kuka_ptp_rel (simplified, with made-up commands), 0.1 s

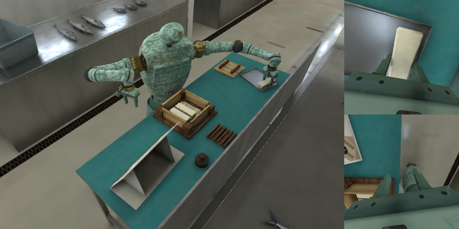R joints 153 80 -114 123 -120 132 -135, 401 -374 188, 0 0 -100, -77 -64 0, 60. L joints 87 82 -73 55 -123 105 35, 434 703 28, 2 -1 -100, 99 11 2, 54. Torso joints 186. Base. Camera 1463 -587 1162, -64 29 -71, 42 91 0

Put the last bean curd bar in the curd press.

L: PTP_REL {A1 -0.11, A2 0.03, A3 -0.01, A4 0.08, A5 0.11, A6 -0.11, A7 0.08}
L: GRIP(51.3)
